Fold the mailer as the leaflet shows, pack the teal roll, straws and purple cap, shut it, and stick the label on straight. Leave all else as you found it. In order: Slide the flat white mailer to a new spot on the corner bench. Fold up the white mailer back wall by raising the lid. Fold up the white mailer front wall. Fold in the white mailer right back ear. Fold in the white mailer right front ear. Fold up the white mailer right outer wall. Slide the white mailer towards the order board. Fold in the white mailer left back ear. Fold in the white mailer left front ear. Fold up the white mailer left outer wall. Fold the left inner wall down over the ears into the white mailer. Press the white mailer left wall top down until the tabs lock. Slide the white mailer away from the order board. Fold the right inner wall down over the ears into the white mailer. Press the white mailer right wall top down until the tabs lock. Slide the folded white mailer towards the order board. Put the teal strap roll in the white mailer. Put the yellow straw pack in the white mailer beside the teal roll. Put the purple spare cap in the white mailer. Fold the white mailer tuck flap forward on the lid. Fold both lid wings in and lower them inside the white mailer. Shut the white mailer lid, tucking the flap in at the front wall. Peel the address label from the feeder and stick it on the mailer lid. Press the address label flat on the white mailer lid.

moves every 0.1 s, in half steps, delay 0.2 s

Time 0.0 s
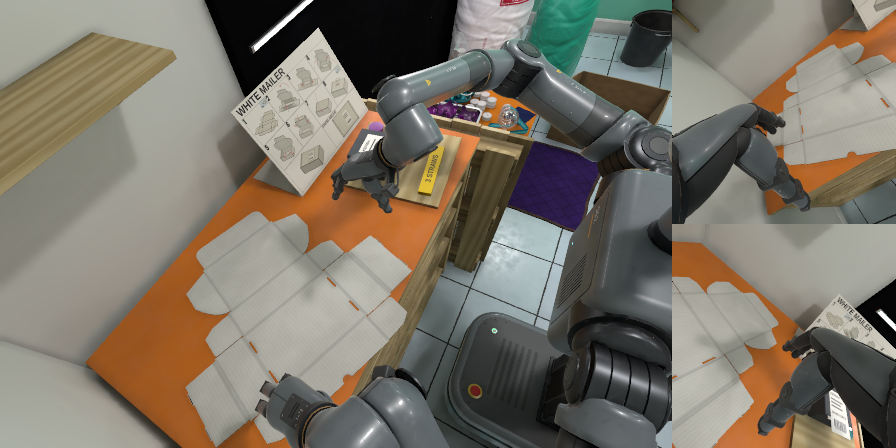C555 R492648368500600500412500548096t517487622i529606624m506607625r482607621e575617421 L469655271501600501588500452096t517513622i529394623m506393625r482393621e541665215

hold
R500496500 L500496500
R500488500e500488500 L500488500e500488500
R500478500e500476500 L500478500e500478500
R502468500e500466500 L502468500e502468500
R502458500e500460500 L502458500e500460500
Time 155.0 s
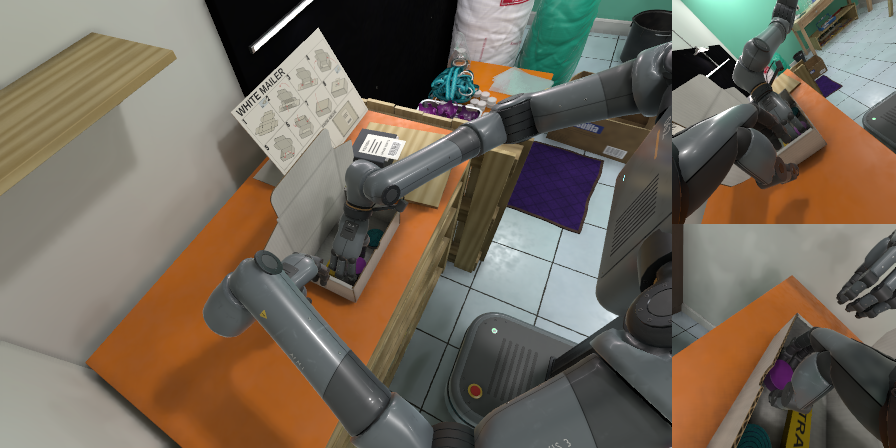C555 R485691353498600499451499413049t516516624i527582625m506583624r485572619e578638407 L466664325506599511450512414033t517478623i526429624m506429624r485429621e517632249

R500510500i500500499m500498500r498518502
Rr499516502
hold
Rr499511502
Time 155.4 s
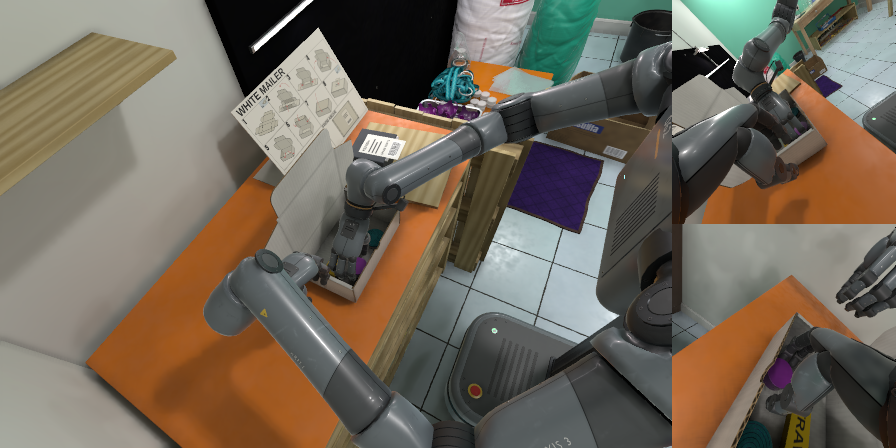C555 R485691354498600499451498413057t517511624i527583625m506584624r484583620e578638408 L466664326505599510450512414033t517478623i526429624m506429624r485429621e517632249

hold
Rr500506501
Rr500503501
Rr500500501
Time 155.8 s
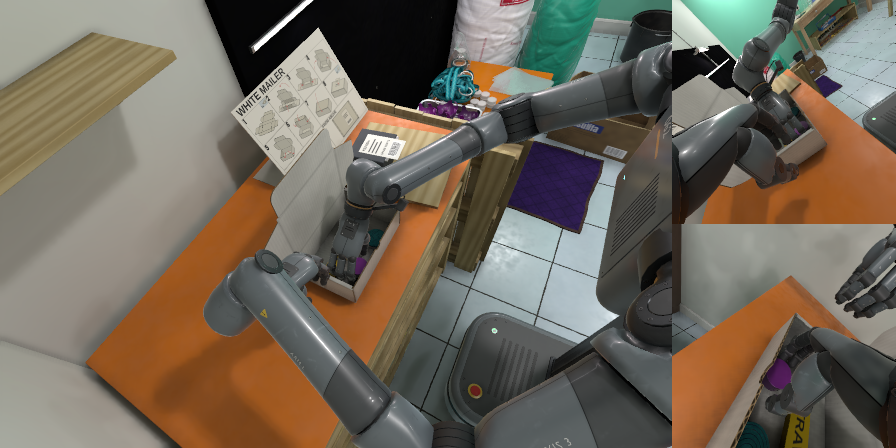C555 R484691354497600499451498413057t517510624i527583624m506584624r483592621e578638408 L466664326505599510450512414033t517478623i526429624m506429624r485429621e517632249

Rr500498501
Rr500496501
Rr501495501
Rr501493501
Rr501492500
Rr501492500
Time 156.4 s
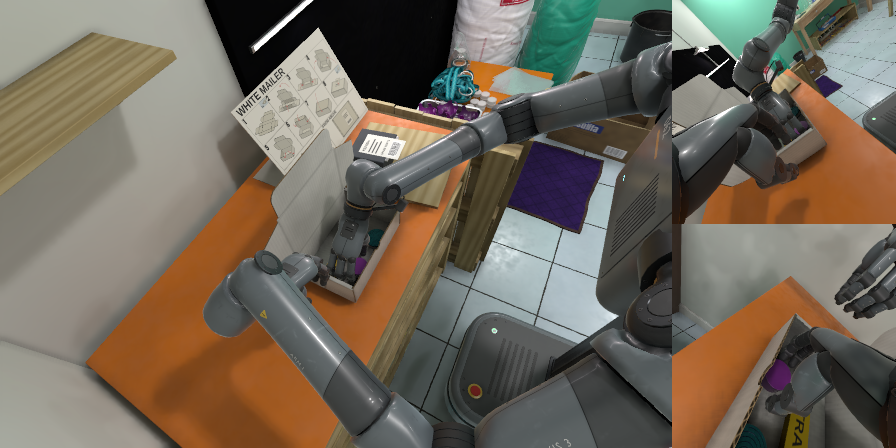C555 R484691353497600499451497413057t517510624i527583624m506584624r484590621e578638407 L466664325506599511450512414033t517478623i526429624m506429624r485429621e517632249

Rr501492500
Rr501492500
Rr501493501
Rr501493501
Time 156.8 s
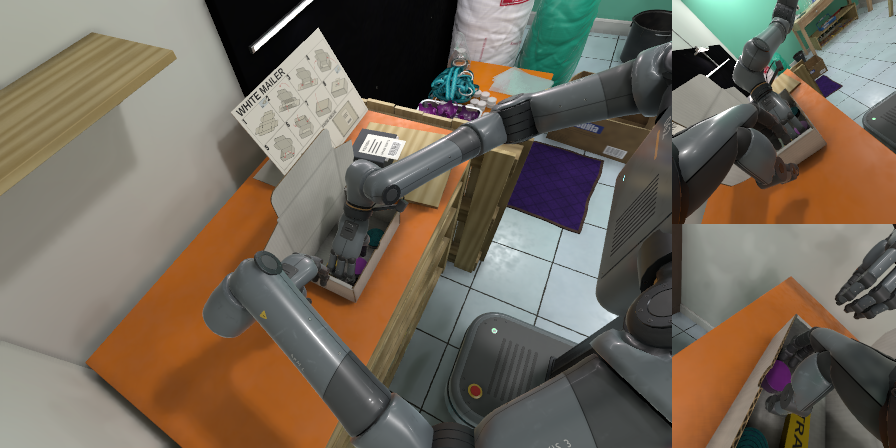C555 R484691353497600499451497413057t517510624i527583624m506584624r484585621e578638407 L466664325506599511450512414033t517478623i526429624m506429624r485429621e517632249

hold
hold
Rr500498501
hold
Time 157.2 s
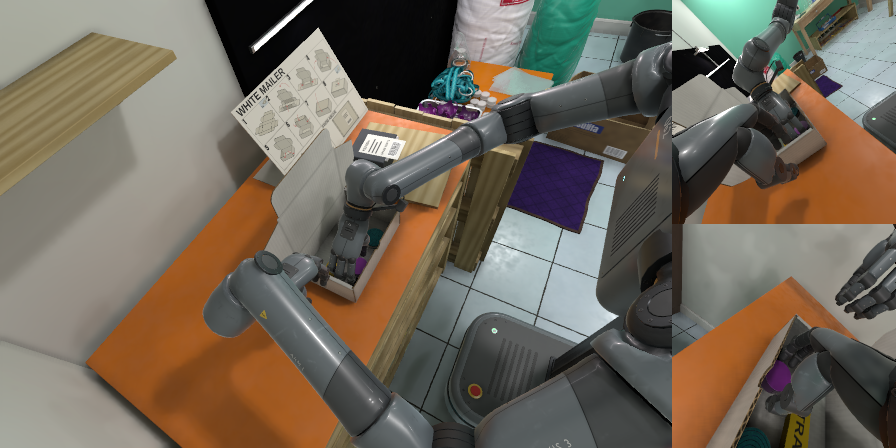C555 R484691353497600499451498413057t517510624i527583624m506584624r484581621e578638407 L466664325506599511450512414033t517478623i526429624m506429624r485429621e517632249

Rr500499501
Rr500500501
hold
Rr500501500
hold
R502484504e493486509 L498502505
R501440502r500501501 L497502510
R496404502 L499502513
R498396501500502500500r500501500 L503500512
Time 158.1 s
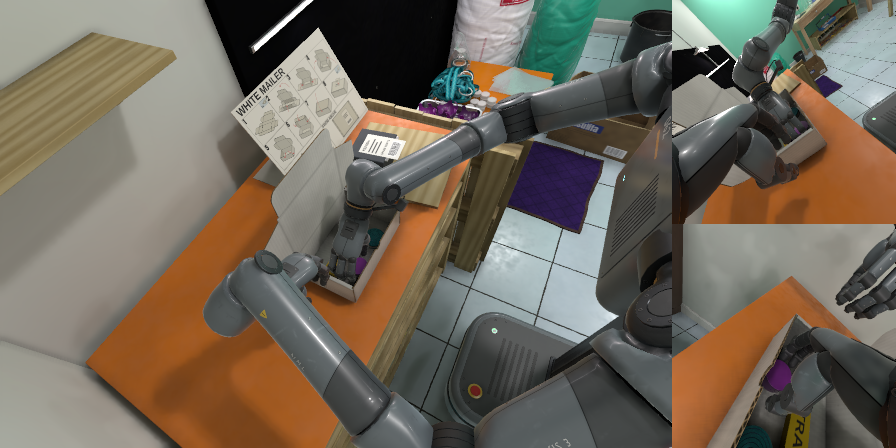C555 R485688353499600499451499413057t517510624i527583624m506584624r484582621e577636410 L466664326506599511450512414033t517478623i526429624m506429624r485429621e517632250

R502406504499510503500 L505500511500498500500
R505422507499522507500 L503502512
R507438512498530512500 L501504513
R508450514498532512500 L501504513
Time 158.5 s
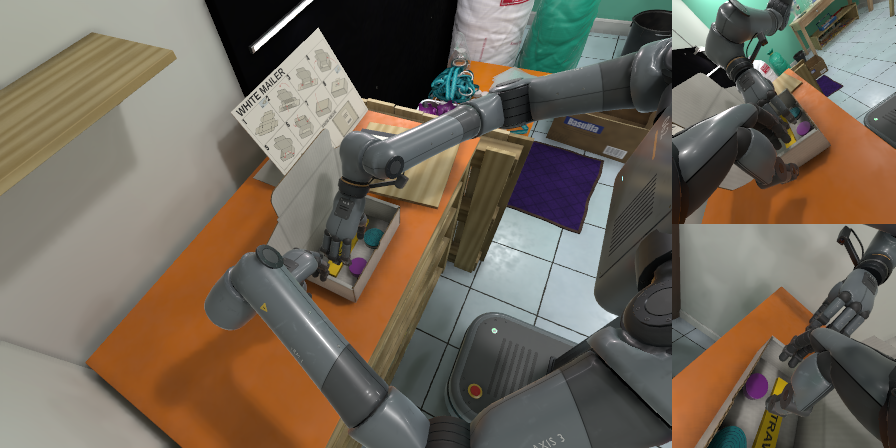C555 R485667354497600499446498416057t517510624i527583624m506584624r484583621e577631414 L466664329506599511451512414033t517478623i526429624m506429624r485429621e517632251

R508458514498534512500 L501502513
R510458513497534514500 L501502513
R509460511497532514500 L502504510
R509458511499532513500 L502504510
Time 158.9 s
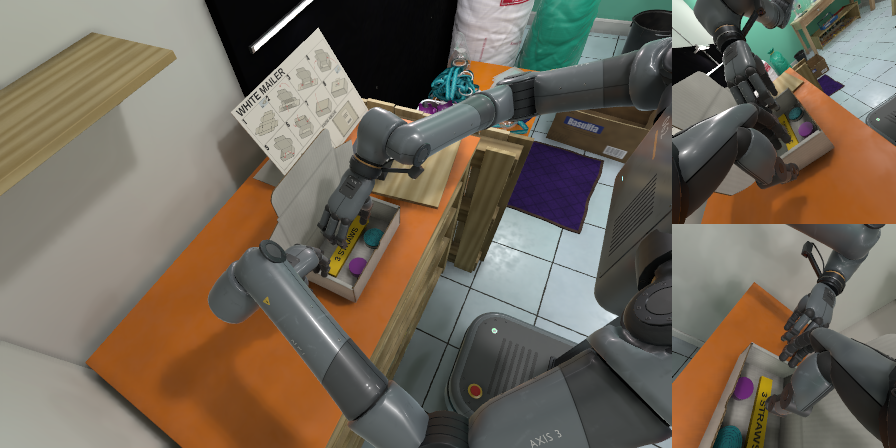C555 R486656357488599500428491431057t517510624i527583624m506584624r484583621e583634419 L466665332506599510451512414033t517478623i526429624m506429624r485429621e516632253

R509460511499534513500 L503504512
R508460514499534513500 L503506512
R508458514497534514500 L504506509
R507458512497534514500 L504506509499498498500
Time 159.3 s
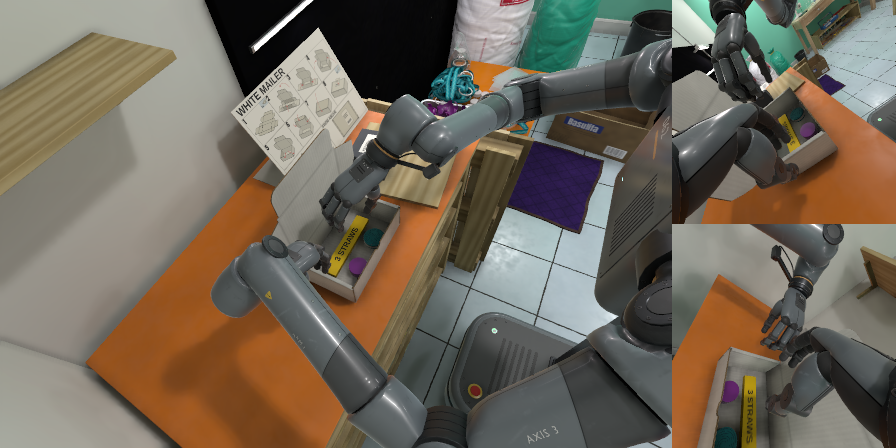C555 R488647360478597503414482452057t517510624i527583624m506584624r484583621e587637420 L467666334506599510451512414033t517478623i526429624m506429624r485429621e516633254

R502458510499534513500 L506506508
R496456510499534513500 L504506509
R484454509499532513500 L504508509
R472454511499532513500 L504508509
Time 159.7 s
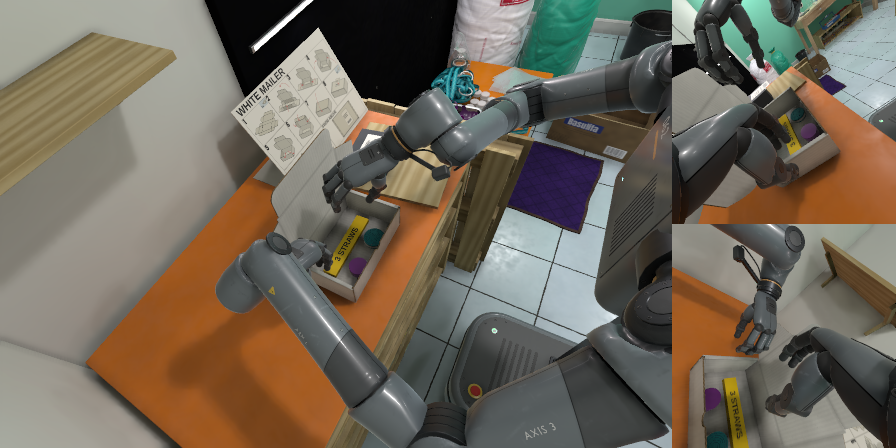C555 R488638363469595508407472475057t517510624i527583624m506584624r484583621e587639418 L468667336506599510452512413033t517478623i526429624m506429624r485429621e516634255

R463452511499534513500 L506508508
R456452509499534513500 L506508508
R454450508499534513500 L506508508
R452450509499534513500e453464470 L506508508
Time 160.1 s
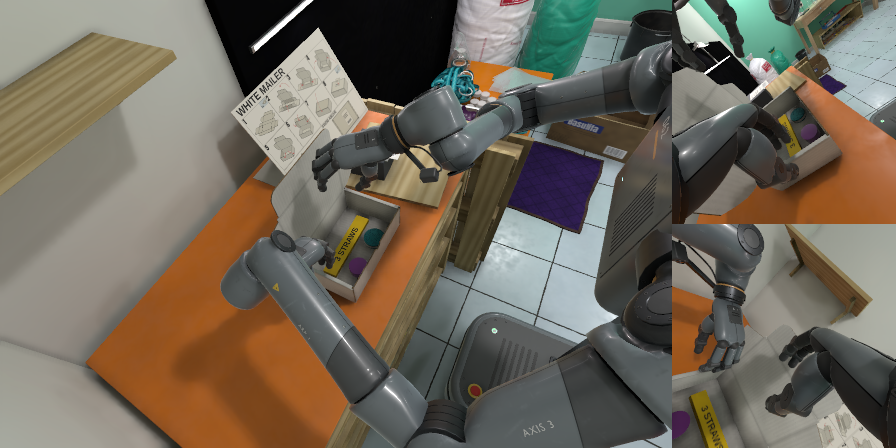C555 R482627365463592515407462499057t517510624i527583624m506584624r484583621e579636412 L468669338506599510452512413033t517478623i526429624m506429624r485429621e516635256

R446466516498530512500 L506506508
R438490523499522509500 L504506509
R454504519500514506500 L503506507
R480504508
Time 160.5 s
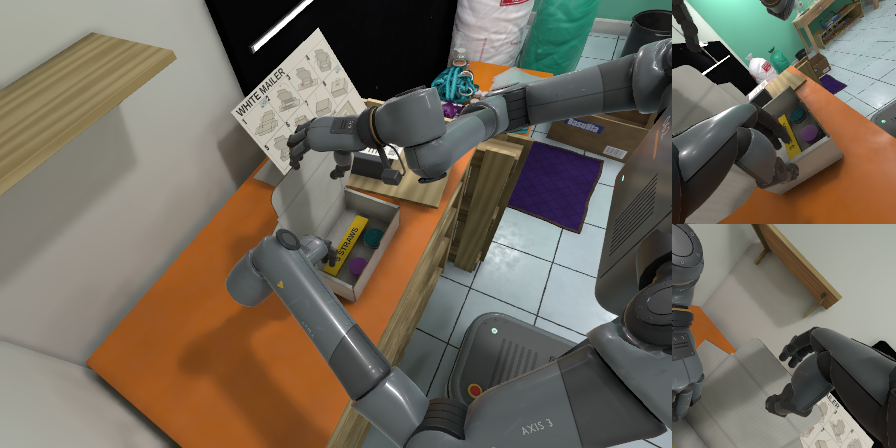C555 R470619369459588523413455521057t517510624i527583624m506584624r484583621e570629406 L470670340506599510452512413033t517478623i526429624m506429624r485429621e517635257

hold
hold
hold
hold
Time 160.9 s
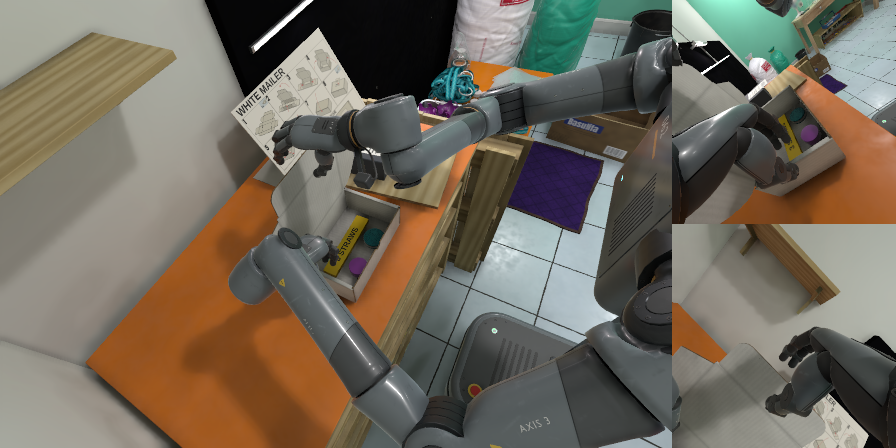C555 R466619370459588525415453525057t517510624i527583624m506584624r484583621e569629405 L470671340506599510452512413033t517478623i526429624m506429624r485429621e517635257

R496508506t500504500i500496500m500496500r500496500 L500520500
R493516509499500503500t500509500i499490500m500491500r501491500 L500540500
R491522510t500511500i499488500m500488500r501488500 L500548500
R491522510499500503500t500511500i499489500m500489500r501489500 L500546500
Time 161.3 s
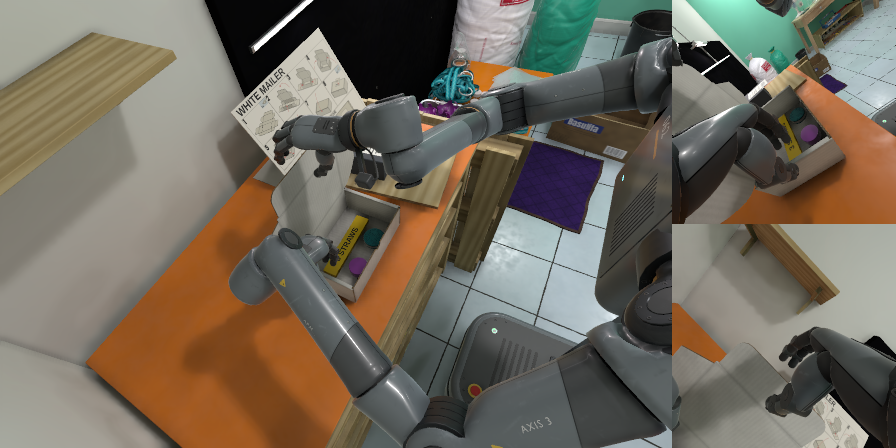C555 R465620371458587525415453525053t517512624i527581624m506581624r484581621e570630405 L470674340506599510452512413033t517478623i526429624m506429624r485429621e517637258

R491520510t500501500i500499500m500499500r500495500 L500548500
R493518509499502503500t500506499i500497500m500499500r500497500 L500544500501502502500
R496510506t500503500m500497500 L502526499
Rt500502500i500498500m500499500 L502508499500500500500
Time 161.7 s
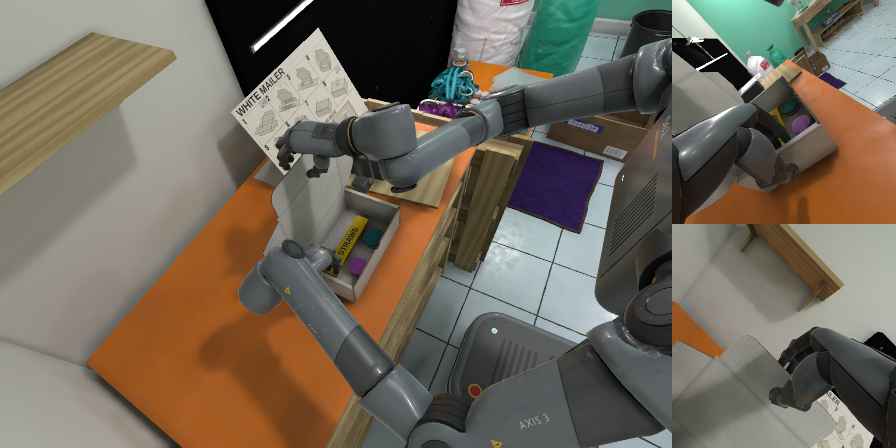C555 R463625373457587524416451525034t517521624i526571625m506572624r485570621e571631406 L470684340506599510452512413033t517478623i526429624m506429624r485429621e519639259

Rt500506498i500496499m500497499
Rt500501500i500499500m500499500
R500500500t500505499i500497500m500498500
Rt501508498i500496499m500498499
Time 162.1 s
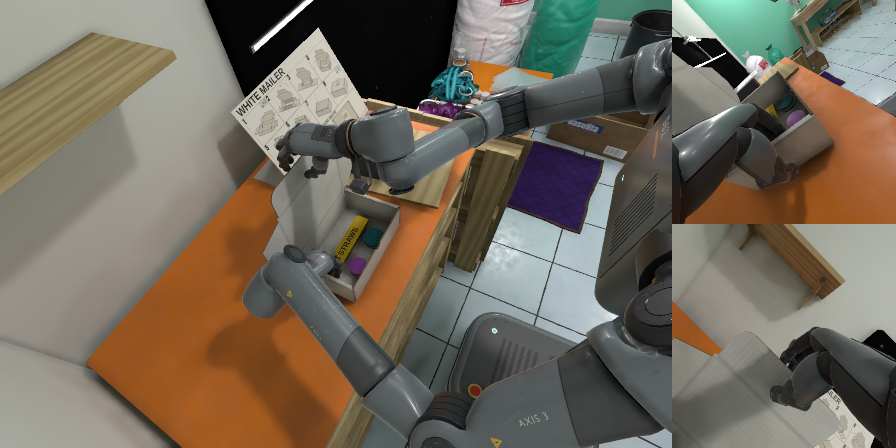C555 R463626374456587524417451526024t517527623i525567624m506569624r485569621e572632406 L470686340506599510451512414033t517478623i526429624m506429624r485429621e519640259

Rt500502500i500496500m500496500r500495500 Lt500495500i500504500m500504500r500505500
Rt499500502i500497501
Ri500498501m500497501r501494500 Lt499495500i500504500m500504500r500505500
Rt500502500i500496500m500496500r501494500 Lt499496500i500504500m500504500r500505500
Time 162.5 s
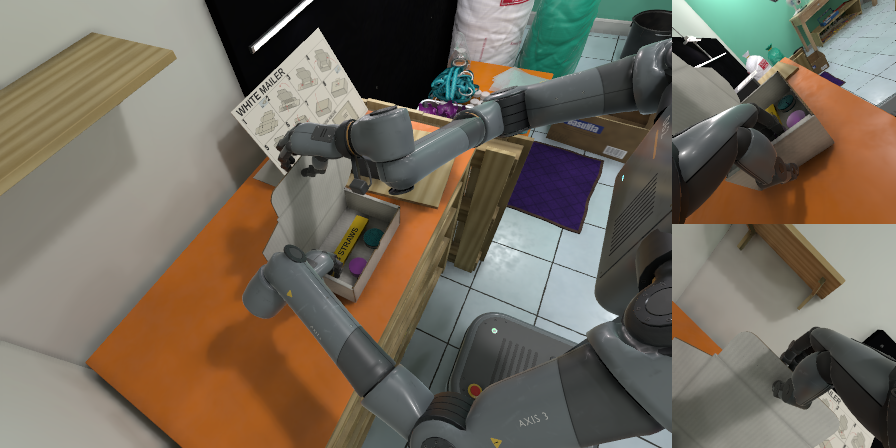C555 R463626374456587524417451526017t517531622i525564624m506566624r486566621e572632406 L470686340506599510451512414028t517476623i526431624m506431624r485431621e519640259

Rt500506500i499494500m500495500r501494500 Lt500497500i500504500m500504500r500505500
Rm500495500r501494500 Lt500497500i500504500m500504500r500505500
Rt500504500i499495500m500495500r501494500 Lt500496500i500504500m500504500r500505500
Rt500503500i500499500m500495500r501494500 Lt500496500i500504500m500504500r500505500
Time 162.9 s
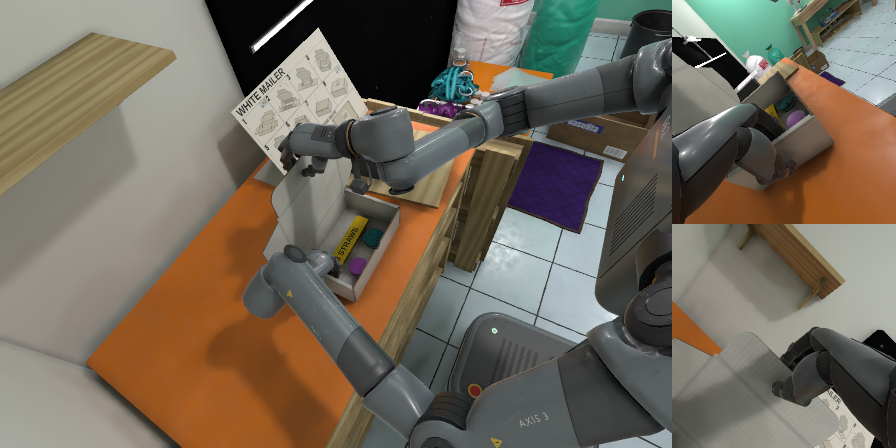C555 R463626374456587524417451526009t517534624i525559625m506561624r486559621e572632406 L470686340506599510451512414018t517471623i525436624m506436624r486438621e519640259

Rt500500499m500495500 Lt500496500i500504500m500504500r500503500
Rm500495500 Lt500496500i500504500m500504500r500500499
Rt501508498i499494498m500499499r500498499 Lt500496500i500504500m500504500
Rt503523492i499486495m500496497 Lt500499500i500501500m500499500r500501499
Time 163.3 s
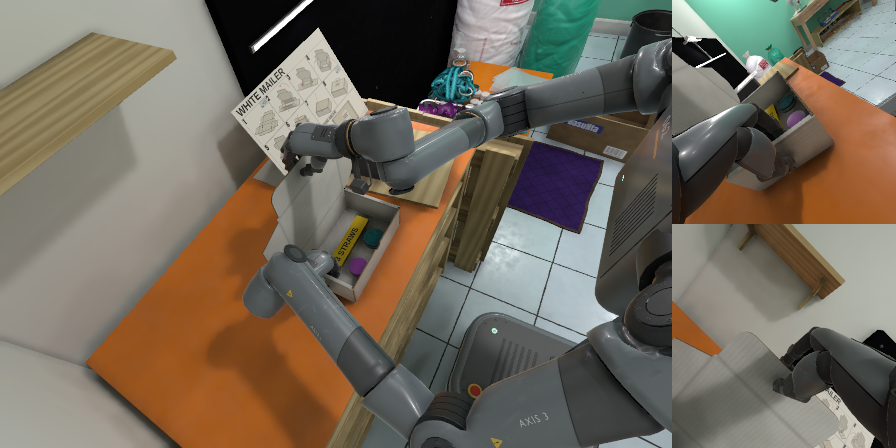C555 R463626374456587524417451526005t517535624i524558625m506555625r487552621e572632406 L470686340506599510451512414009t517466623i525441625m506441624r486441622e519640259

Rt505536483i498479490m500493495 Lt502485495i499508497m500503498
Rt505538479i498478489m500491495r500494497 L500502500t504471487i499516493m500508496r500503499
Ri498478489m500491495 Lt506463480i498521490m500512495r500505498
Rt506535480 Lt505465481m500511495
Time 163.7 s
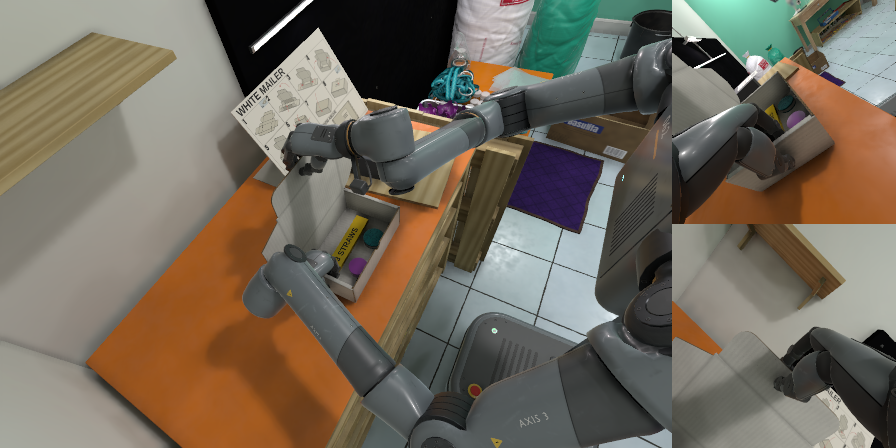C555 R463626374457587524417451526000t517539623i524555624m506553623r487552621e572632406 L470686340506599510451512414005t517463623i524442625m506441624r486441621e519640259

Li498523489m500512494
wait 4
R501496502
hold
hold
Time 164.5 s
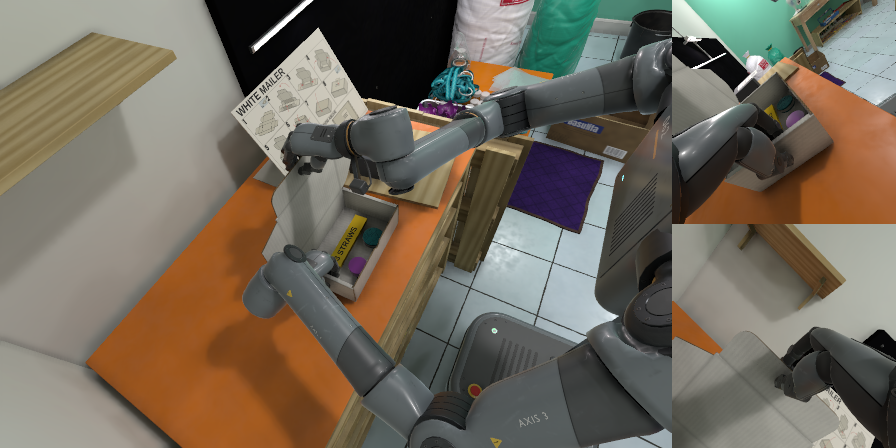C555 R463626374457587524417451526000t517540622i524555624m506553623r487551621e572632406 L470686340506599510451512414003t516462623i524443624m506442624r486442620e519640259

hold
R521504489507500512500
R541512479513500521500e529526518
R550520473515500526500
